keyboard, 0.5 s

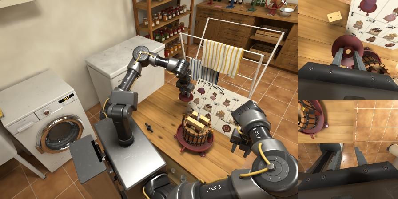R 365 723 402, 0 100 -1, 86 -1 -51, 41. L 207 790 892, 17 97 20, 75 0 -66, 32. Base. Camera 1825, -4 68 73, 100 6 0

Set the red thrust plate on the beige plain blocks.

L> d23 r66 s114 e1 x32
